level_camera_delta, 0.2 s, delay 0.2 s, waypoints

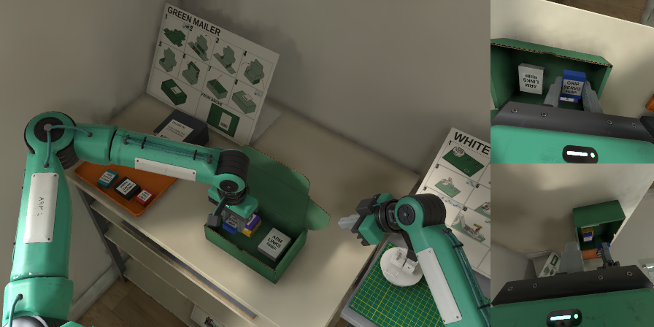R 224 925 559, -51 78 36, -59 0 -81, 0. L -31 1002 610, 0 100 1, -81 0 58, 35. Base. Camera 1896, 0 78 62, 100 0 0

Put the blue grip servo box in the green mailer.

R500500500499500500500 L499576499500500500491 B500500500
